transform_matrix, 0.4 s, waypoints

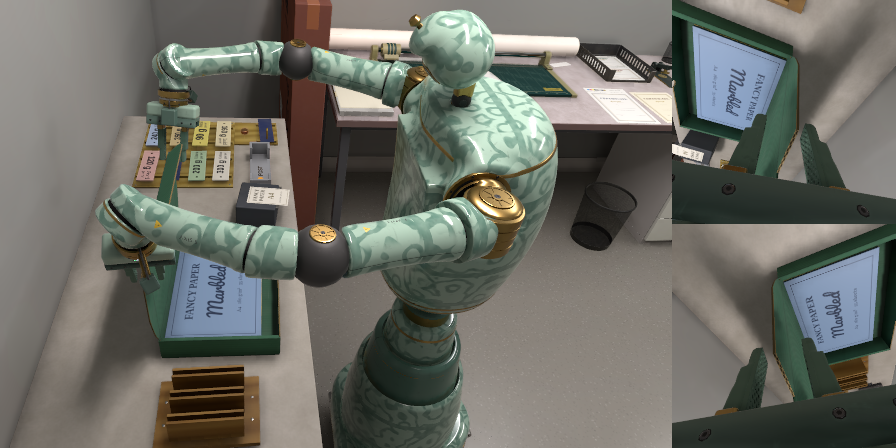R 638 -208 1101, 6 35 -93, -99 14 -2, 36. L 638 189 1102, 5 -34 -94, 99 12 1, 36. Base. Camera 436 915 1823, -14 -76 -63, -99 11 9
right matrix: -0.124 -0.990 0.063 0.638 -0.926 0.138 0.351 -0.208 -0.356 -0.015 -0.934 1.101; gripper: 0.036
left matrix: -0.110 0.993 0.048 0.638 0.931 0.120 -0.344 0.189 -0.348 0.007 -0.938 1.102; gripper: 0.036
base: 0.000 0.000 0.000

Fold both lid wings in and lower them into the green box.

right matrix: -0.123 -0.990 0.065 0.638 -0.926 0.138 0.351 -0.208 -0.356 -0.017 -0.934 1.100; gripper: 0.000
left matrix: -0.110 0.993 0.049 0.638 0.931 0.120 -0.344 0.189 -0.348 0.008 -0.938 1.100; gripper: 0.000
